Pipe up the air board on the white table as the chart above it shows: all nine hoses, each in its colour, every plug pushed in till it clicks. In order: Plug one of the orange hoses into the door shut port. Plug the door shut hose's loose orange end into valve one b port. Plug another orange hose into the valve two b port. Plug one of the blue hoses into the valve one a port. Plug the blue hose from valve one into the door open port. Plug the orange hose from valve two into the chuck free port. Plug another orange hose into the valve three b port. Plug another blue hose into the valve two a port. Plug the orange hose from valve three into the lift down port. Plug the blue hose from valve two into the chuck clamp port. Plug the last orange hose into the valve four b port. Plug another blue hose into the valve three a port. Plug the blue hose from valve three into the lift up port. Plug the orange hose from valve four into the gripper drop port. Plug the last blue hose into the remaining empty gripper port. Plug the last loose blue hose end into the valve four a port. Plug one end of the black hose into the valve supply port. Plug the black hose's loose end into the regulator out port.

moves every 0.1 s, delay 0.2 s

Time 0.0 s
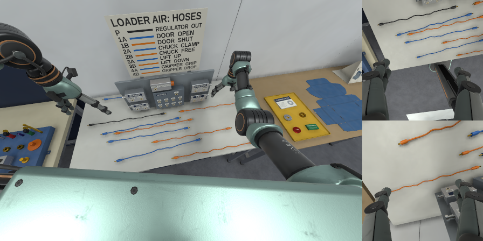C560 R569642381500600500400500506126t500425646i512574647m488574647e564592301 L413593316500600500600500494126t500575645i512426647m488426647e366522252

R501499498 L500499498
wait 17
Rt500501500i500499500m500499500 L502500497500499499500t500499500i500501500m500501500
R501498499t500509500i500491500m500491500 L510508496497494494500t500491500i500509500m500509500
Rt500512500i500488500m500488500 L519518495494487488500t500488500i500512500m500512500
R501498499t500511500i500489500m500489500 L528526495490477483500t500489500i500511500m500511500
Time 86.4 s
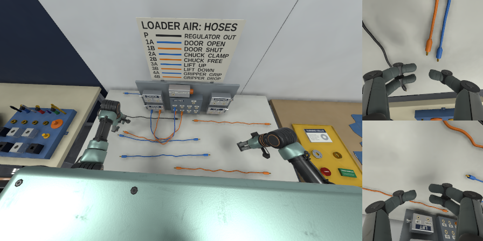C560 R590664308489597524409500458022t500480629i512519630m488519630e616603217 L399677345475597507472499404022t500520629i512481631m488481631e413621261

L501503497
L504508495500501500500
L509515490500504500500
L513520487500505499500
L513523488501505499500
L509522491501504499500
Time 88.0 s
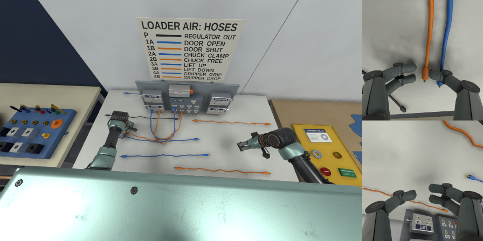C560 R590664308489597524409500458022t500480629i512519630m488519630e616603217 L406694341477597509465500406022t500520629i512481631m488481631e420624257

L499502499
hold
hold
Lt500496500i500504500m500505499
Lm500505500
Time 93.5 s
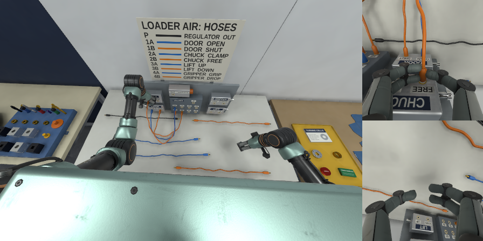C560 R590664308489596524409500458022t500480629i512519630m488519630e616603218 L447655374502597522400500508007t500513630i512490632m488489632e441617284

L500496514
hold
L499500501500500500500
hold
hold
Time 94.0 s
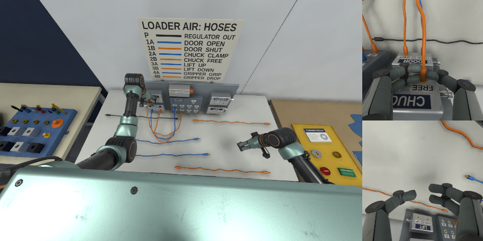C560 R590664309489596524409500458022t500480629i512519630m488519630e616603219 L447655376502598522400500508007t500513630i512491632m488489632e442616287

hold
L500500502
hold
R499499500500501500500 L500500501t500481486i500515489m500518489
R499499500500505500500 Lt500490493i500507494m500509494
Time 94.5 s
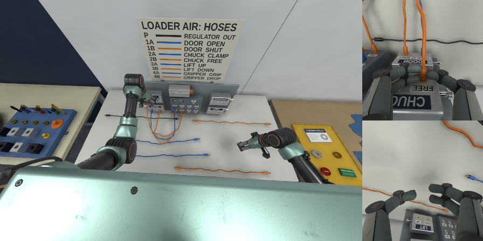C560 R590664308489596524409500458022t500480629i512519630m488519630e616603218 L447655375502598522400500508007t500514630i512491632m488489632e442616285

R499500500500510500500 L499500499t500502499i500495498m500497498
R499500500500517500500 Lt500507501i500491499m500492499
R499499499500524500500 Lt500507500i500490499m500491499
R499499498500529500500 L500499498t500507500i500492500
R498499498500532500500 L500497496t500502499i500497500m500497500
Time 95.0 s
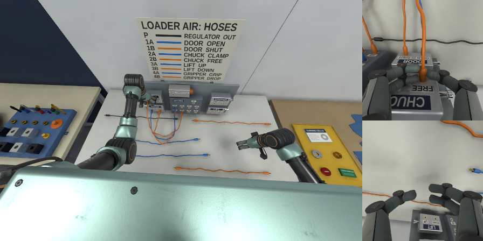C560 R590665308493596525403500475022t500480629i512519630m488519630e614605216 L447656374502598522400500508015t500517630i512485630m488485630e442616284

R498499499500533500500 L499492494
R499499499499533499500 L497487492501499500500t500499500m500501500
R499500500499532499500 L494483489502498500500
R498500500500533500500 L487486485506494500500
R498500499500533500500 L476493480512489500500
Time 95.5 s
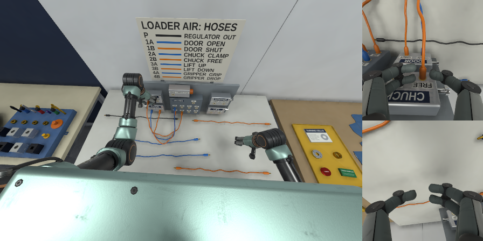C560 R590665308508597524405500531022t500480629i512519630m488519630e602614215 L447652372502597523400500507023t500520629i512481630m488481630e441617283

R499499499500533500500 L470501477515485500500
R499499499500534500500 L468505477516485501500
R499499500500533500500 L474505482513488501500
R499500501500532500500 L482504487508492501500
R500500501500529500500 L490501493504496501500
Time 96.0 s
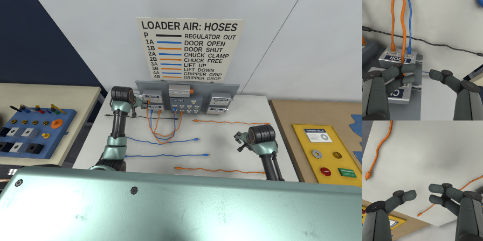C560 R590665308520597515440500580022t500480629i512519630m488519630e587622220 L434651363494590543401500486022t500520629i512481630m488481630e432624265

R501500501499526500500
R500500500499520500500
R500500499500513500500
R500499498500507500500
hold
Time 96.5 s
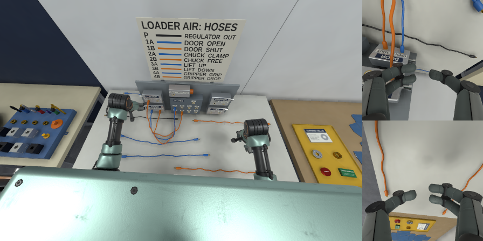C560 R590665308524597504481500598022t500480629i512519630m488519630e578626228 L430651360491588547402500481022t500520629i512481630m488481630e428626257

R500499499
hold
hold
B500497499
B499489493
B498476485
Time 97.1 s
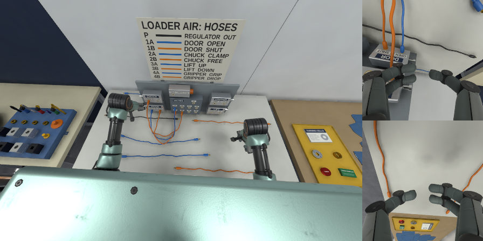C560 R590665308524597503485500599022t500480629i512519630m488519630e578626229 L430651360491588547402500481022t500520629i512481630m488481630e428626257

R504500498501500500500 B498462477
R507502498 B497450470
R507502499 B496442465
B495435461
B496434459
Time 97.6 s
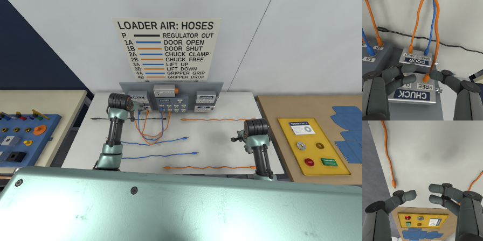C560 R591665308525597504485500599022t500480629i512519630m488519630e576626229 L431651360491588547402501481022t500520629i512481630m488481630e426626257

B496437461
B496442464
B496450469
B497461475
L495500499 B498472482
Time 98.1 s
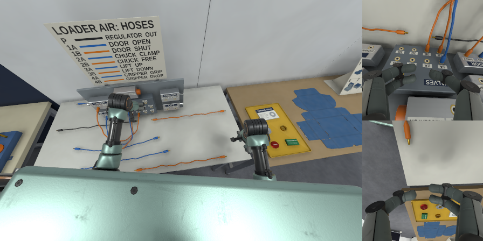C560 R589665308524597504485500599022t500480629i512519630m488519630e574626229 L430651360491588547402500481022t500520629i512481630m488481630e424626257

B500488492
hold
hold
hold
hold
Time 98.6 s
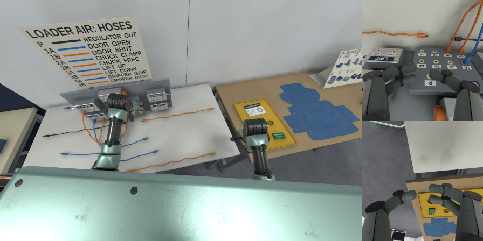C560 R589665308525597504485500599022t500480629i512519630m488519630e576626228 L429651360491588547402500481022t500520629i512481630m488481630e426626258

hold
hold
hold
hold
L498505501
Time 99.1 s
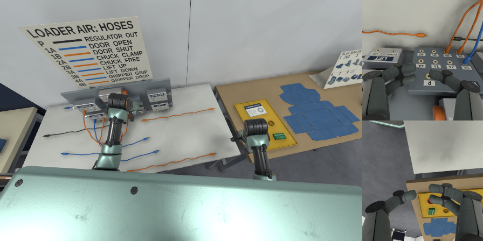C560 R590665308525597504485500599022t500480629i512519630m488519630e577626228 L430651360491588547402500481022t500520629i512481630m488481630e427626258

L499510503
L500521506
L499531508
L498541510
L498546511
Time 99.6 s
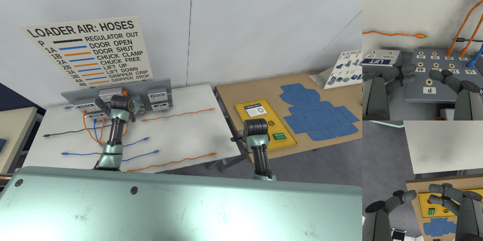C560 R590665308525597504485500599022t500480629i512519630m488519630e578626228 L430658362491588547402500481022t500520629i512481630m488481630e428626258

L498541512
L498532511500500500500
L499520508
L499513503
L500505501
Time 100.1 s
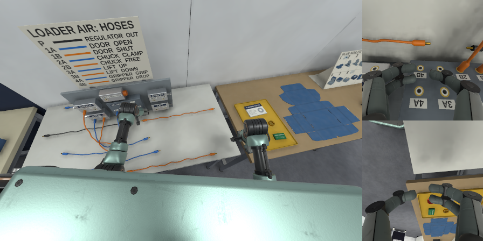C560 R590665308525597504485500599022t500480629i512519630m488519630e578626228 L429678368491588547402500481022t500520629i512481630m488481630e431625261

L500501499
hold
hold
L500503500t500495500i500505500m500505500
L499509501
L499516502
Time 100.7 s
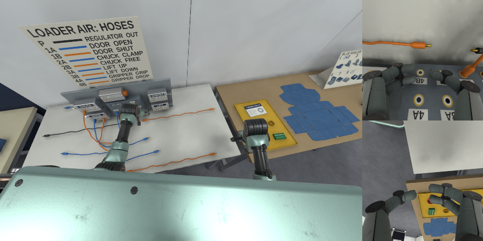C560 R590665308525597504485500599022t500480629i512519630m488519630e578626228 L429680369491588547402500481022t500520629i512481630m488481630e432625262

L499521502t500497500i500505500m500505500
L500521501t500497500i500504500
L500517500t500497500
L500511499t500500499
L500507498t500494496i500505497m500506497
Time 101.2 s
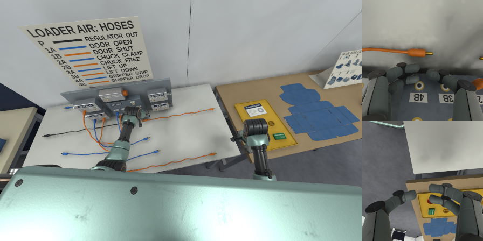C560 R590665308525597504485500599022t500480629i512519630m488519630e578626228 L429689370491588547402500481010t500514630i512487630m488488630e433625264

L500504496t500499499i500501499m500501499
L501502493t500494497i500505498m500505498
L502502489t500492496i500507497m500506497
L502502485t500501502i500498502m500498502
L502501482
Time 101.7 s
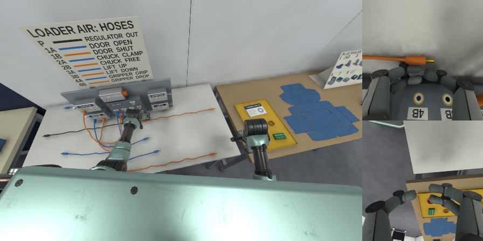C560 R590665308525597504485500599022t500480629i512519630m488519630e578626228 L429693369491588547402500481002t500510627i512491629m488491629e433625264

L502500483t500506504i500495503
L502499488
L501499492
L501497497i500499501
L500494500
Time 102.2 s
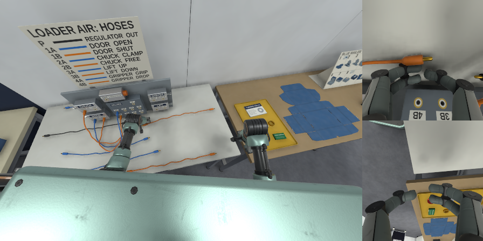C560 R590665308525597504485500599022t500480629i512519630m488519630e578626228 L430694362491588547402500481004t500511629i512490630m488490631e433627257

L499489502
L499486503
L499490502
hold
hold
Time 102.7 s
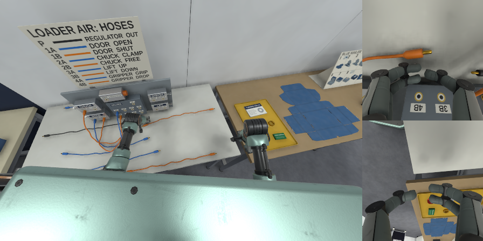C560 R590665308525597504485500599022t500480629i512519630m488519630e578626228 L430690362491588547402500481005t500512629i512489631m488490631e433627256

hold
L500492499t500508500i500492500m500491500
L500485499
L501483498500495500500
L502485497499488500500
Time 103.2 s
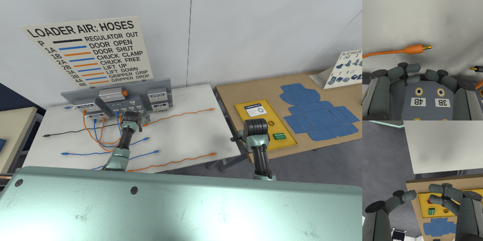C560 R590665308525597504485500599022t500480629i512519630m488519630e578626228 L430688363491588547402500481012t500515629i512486631m488486631e433627256

L504489496497479499500m500499500
L505491495496472498500
L505493493496468498500
L505495491496466497500
L505495490497465497500
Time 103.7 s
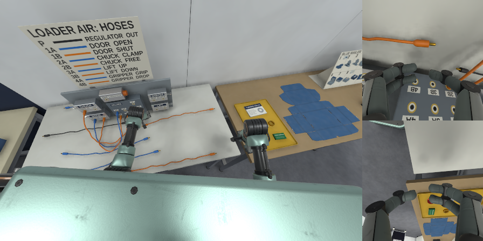C560 R590665308525597504485500599022t500480629i512519630m488519630e578626228 L431682361479590538413501450022t500520629i512482631m488481631e438627258

L505496489497465496500
L504495490498466496500
L504495492498466496500
L504495494498465496500
L504494497499465495500
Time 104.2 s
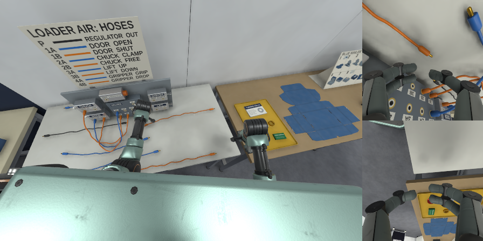C560 R590665308525597504485500599022t500480629i512519630m488519630e578626228 L433680355468593516458501409022t500520629i512482631m488481631e446625265

L504494499500466495500
L503494501500467495500
L502496502499471496500
L502497503500475496500
L502499501500483497500
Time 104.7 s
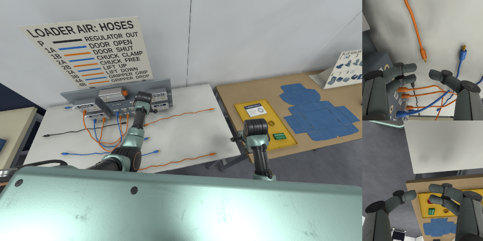C560 R590665308525597504485500599022t500480629i512519630m488519630e578626228 L436678354472596496518501402022t500520629i512482631m488481631e446620276

L501500501500490499500
L500501500500495500500
hold
L500499499
hold
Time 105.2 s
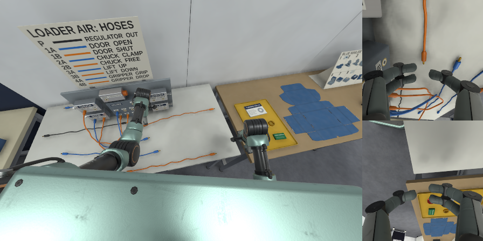C560 R590665308525597504485500599022t500480629i512519630m488519630e578626228 L437678355476597489540500408022t500520629i512482631m488481631e445618282

hold
L500504498500500499500
L500509498501499499500
L499518497501497499500
L499523497
L499525498500498500500
L500524499
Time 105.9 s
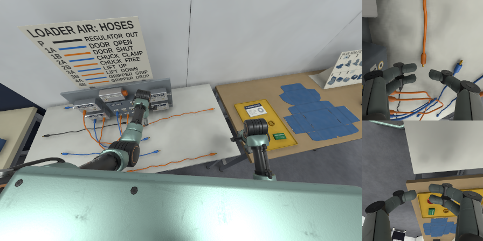C560 R590665308525597504485500599022t500480629i512519630m488519630e578626228 L437682355478597490542500409022t500520629i512482631m488481631e444618281

L500520499
L500516498
L500509499501500499500
L500505499
L500502499
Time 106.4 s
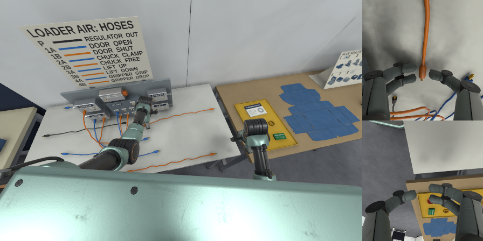C560 R590665308525597504485500599022t500480629i512519630m488519630e578626228 L437694354478597489543500410022t500520629i512482631m488481631e444616284

Li500499500
hold
Li500498501
Lt500495500i500503501m500504500
Lm500505500
Li500504501m500505500
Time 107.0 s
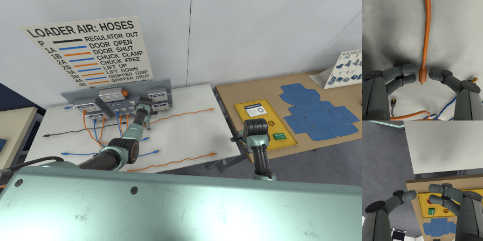C560 R590665308525597504485500599022t500480629i512519630m488519630e578626228 L437695355478597490543500410021t500520629i512482629m488481631e444616284

Lt500497500i500504501m500505500
Lt500497500i500504501m500505500
Lt500502500i500504501m500501500
Li500504501
Lt500500499i500499500m500501499
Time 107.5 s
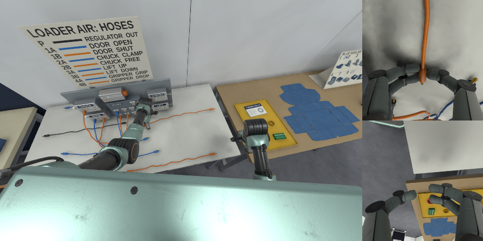C560 R590665308525597504485500599022t500480629i512519630m488519630e578626228 L437695355478597490543500410010t500515630i512488630m488487631e444616284

Lt500491495i500503498m500507496
Lt500484491i500508495m500513493
L500499498t500481488i500513493m500516491
L500495498
L499490498500501500500t500484490m500515492
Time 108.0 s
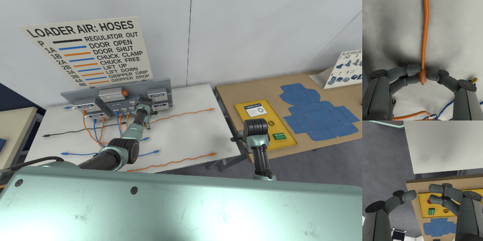C560 R590665308525597504485500599022t500480629i512519630m488519630e578626228 L437695355478597490543500410008t500513628i512489629m488488630e444616284

L498487497500505500500t500487492i500510495m500513494
L497487494500511500500
L496488491500520500500
L494489490500526500500
L493490492500531500500
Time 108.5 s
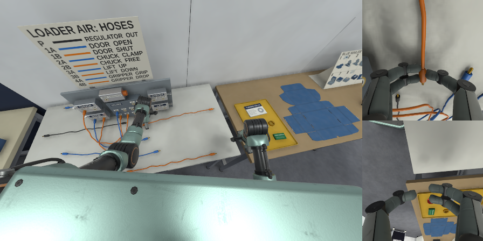C560 R590665308525597504485500599022t500480629i512519630m488519630e578626228 L436691353478597492533500406007t500513629i512489630m488488631e444618280

L492491495500532500500
L492492499500533500500
L491493503500533500500
L490493506500532500500
L489493508499533500500
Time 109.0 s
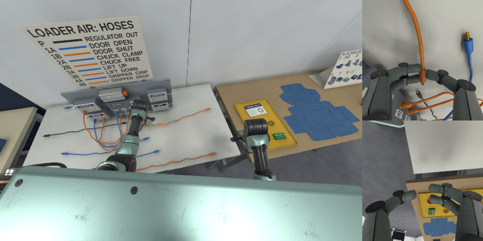C560 R590665308525597504485500599022t500480629i512519630m488519630e578626228 L432686351477597506478500403007t500513629i512489630m488488631e442624269

L488495509499533500500
L487496509500533500500
L487498507500533500500
L486499505500533500500
L486500503501531500500
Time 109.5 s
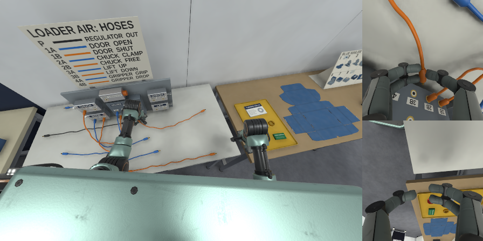C560 R590665308525597504485500599022t500480629i512519630m488519630e578626228 L427684356484597517427499432007t500513629i512489630m488488631e435624267

L486500502501530500500
L489501501500525500500
L491502501500520499500
L494502504500511499500
L496501506500505500500
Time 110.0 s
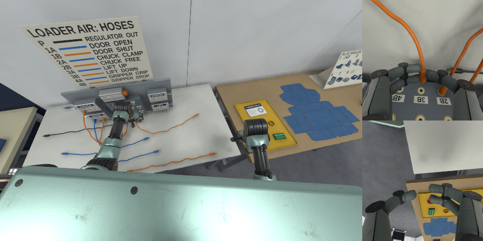C560 R590665308525597504485500599022t500480629i512519630m488519630e578626228 L421684358494597523403499476007t500513629i512489630m488488631e425623265

L499500505
hold
hold
hold
L500498500500501500500
L500497502500502500500
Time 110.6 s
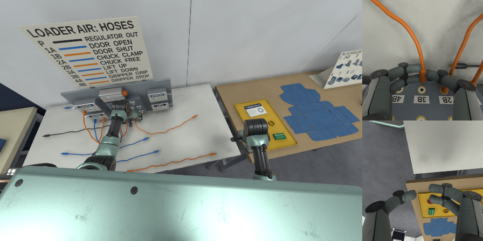C560 R590665308525597504485500599022t500480629i512519630m488519630e578626228 L419685360496597523401500483007t500513629i512489630m488488631e423622267

L499497503499502499500
L499497503499502499500
L499497503499502500500
L500497503499502500500
L500498504
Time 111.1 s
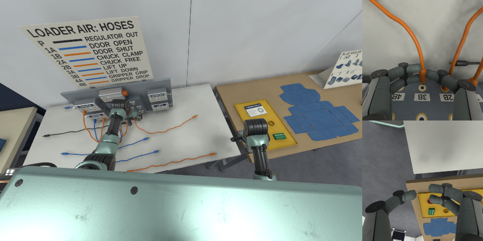C560 R590665308525597504485500599022t500480629i512519630m488519630e578626228 L419685362497597522401500486007t500513629i512489630m488488631e422621269

L500498504
L499498505
L499499505
L499499505
L499498506t500486491i500511494m500514493
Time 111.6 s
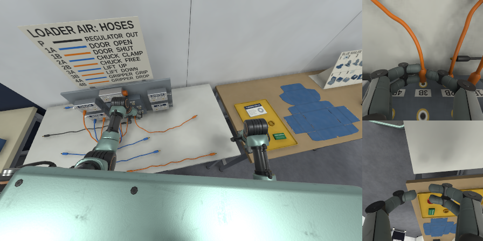C560 R590665308525597504485500599022t500480629i512519630m488519630e578626228 L419684364498598521401500487007t500513629i512489630m488489631e423620272

L499498507t500484490i500513493m500515492
L498498508t500482488i500514492m500517491
L498498508t500481487i500515491m500517490
L498497510
L498496511
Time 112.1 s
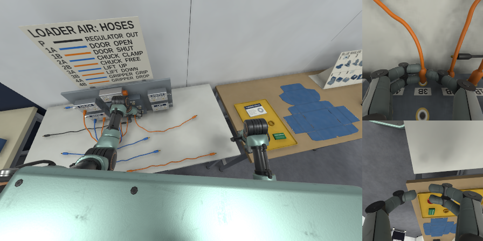C560 R590665308525597504485500599022t500480629i512519630m488519630e578626229 L418684367498598520401500487007t500513629i512489630m488489631e423619276

L498495513
L497495515
L497496515
L497495514
hold
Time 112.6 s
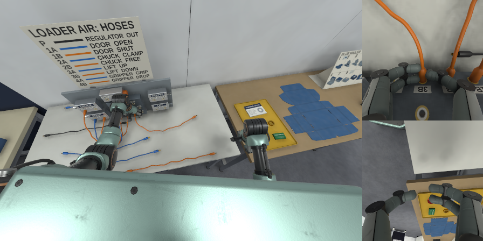C560 R590665309525597504485500599022t500480629i512519630m488519630e578626230 L418684369498598520401500487007t500513629i512489630m488489631e424618279

hold
hold
L498495511t500483489i500514492m500516491
L499495509t500492494i500505496m500507495
L499496507t500503499i500495499m500496498
L499496506t500507500i500492500m500493499
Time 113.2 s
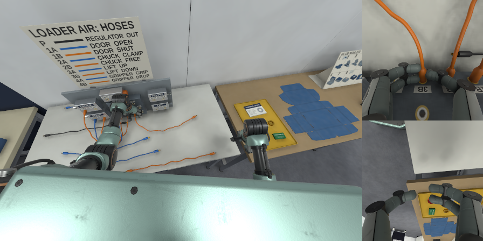C560 R590665309525597504485500599022t500480629i512519630m488519630e578626230 L418684369498598520401500487007t500513629i512489630m488489631e424618279

Lt500508500i500491500m500492500
L500496501t500507501i500493501m500491502
L501491499t500504501i500497500m500491502
L501487496501501500500t500503501i500500501m500492502
L503482490500504500500t500499500i500501500
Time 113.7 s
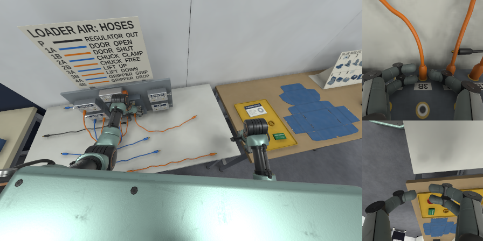C560 R590665308525597504485500599022t500480629i512519630m488519630e578626229 L418683369497598521401500487022t500520629i512480630m488482630e423618277

L505480483500508500500m500499501
L508483476501516500500i500501500m500503500
L512489472501524500500m500504500
L515495470501530500500
L516498471501531500500
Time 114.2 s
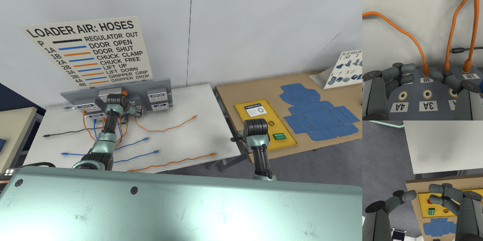C560 R590665308525597504485500599022t500480629i512519630m488519630e578626228 L421675361501597523400500504024t500520629i512481630m488478631e420620270

L515500470501532499500m500501500
L516499470501532499500
L516498469501532499500
L516497470501532499500
L515498471500532499500
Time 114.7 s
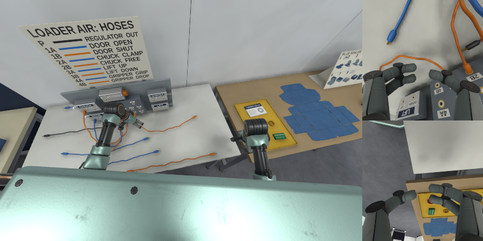C560 R590665308525597504485500599022t500480629i512519630m488519630e578626228 L429674346514597520418500557022t500520629i512481631m488481631e416623256

L515499472500530499500
L513502476500526499500
L511505480500521499500
L507506487500514499500
L504507492500508499500
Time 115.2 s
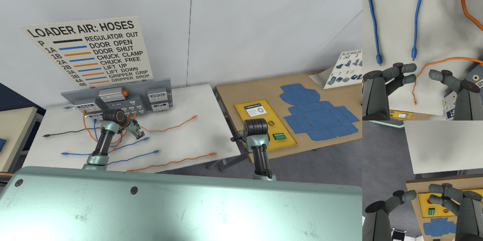C560 R590665308525597504485500599022t500480629i512519630m488519630e578626228 L437675332523597511457500590022t500520629i512481631m488481631e414624247

L501505497
L500501499500501500500
hold
L500499499
L500500499
L501504498
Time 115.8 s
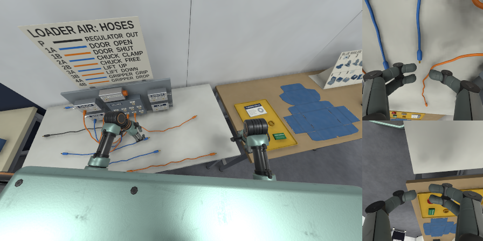C560 R590665308525597504485500599022t500480629i512519630m488519630e578626228 L438677329525596509467500594022t500520629i512481631m488481631e415624245

L502509496500499501500
L503518495500498501500
L503525494500497502500
L502527495
L502526496
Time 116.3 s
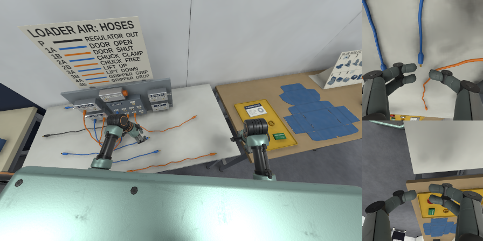C560 R590665308525597504485500599022t500480629i512519630m488519630e578626228 L439683328524597509466500594022t500520629i512481631m488481631e418625244

L500521498
L500516499
L500511500
L500506499
L500502499
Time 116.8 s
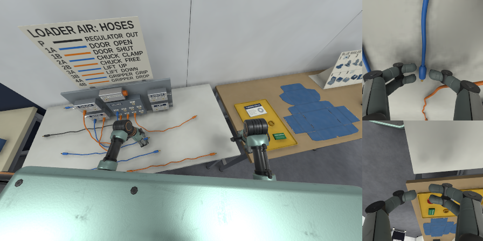C560 R590665308525597504485500599022t500480629i512519630m488519630e578626228 L439694327523597509464500593022t500520629i512481631m488481631e422626243

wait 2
Li500499502
Lt500496501i500503502m500504500
Lt500496500i500504501m500505500
Lt500495500m500505500
Lt500496500i500504501m500505500
